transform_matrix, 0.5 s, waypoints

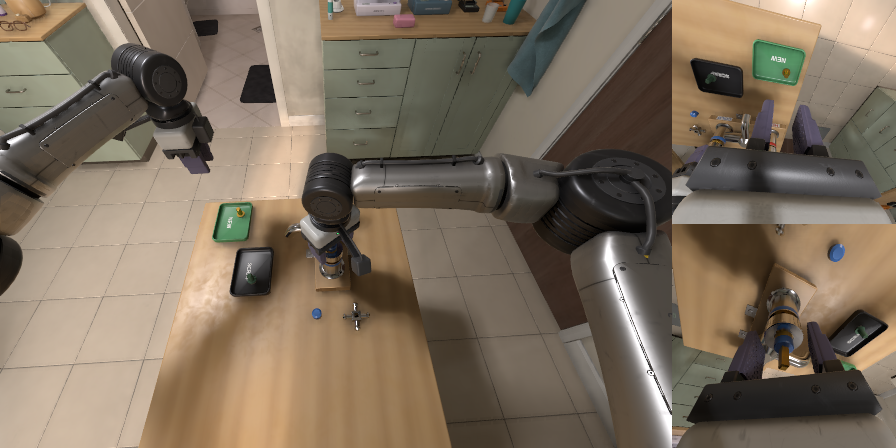R 487 -11 127, 0 0 -100, -59 81 0, 54. L 656 249 208, 0 0 -100, 100 1 0, 26. Base. Camera 231 -4 588, 55 -4 -83, -6 -100 0
right matrix: -0.810 -0.586 -0.003 0.487 -0.586 0.810 0.001 -0.011 0.002 0.002 -1.000 0.127; gripper: 0.054
left matrix: -0.008 1.000 0.003 0.656 1.000 0.008 -0.001 0.249 -0.001 0.003 -1.000 0.208; gripper: 0.026
base: 0.000 0.000 0.000

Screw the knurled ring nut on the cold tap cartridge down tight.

right matrix: -0.810 -0.586 -0.003 0.488 -0.586 0.810 0.001 -0.011 0.002 0.002 -1.000 0.115; gripper: 0.014
